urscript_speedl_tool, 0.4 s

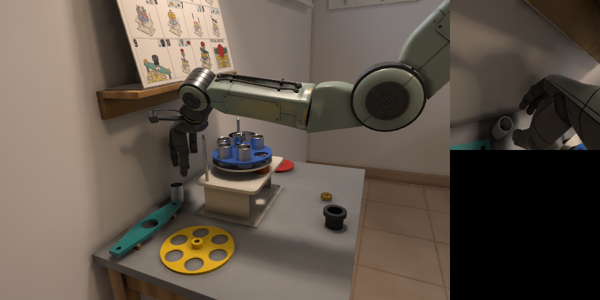R -136 290 744, -10 99 7, -31 -9 95, 41, tips 19 26 148, 31 86 150, 8 86 150, -14 48 80. Camera 397, -2 32 95, 100 6 0

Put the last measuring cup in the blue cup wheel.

speedl(in_tool([0.038, -0.008, 0.075, -0.01, -0.06, 0.27]), a=5)
rq_move(163)
set_thumb([0.000, 0.000, 0.000])
set_index([0.000, 0.000, 0.000])
set_middle([0.000, 0.000, 0.000])
set_ring([0.000, 0.000, 0.000])
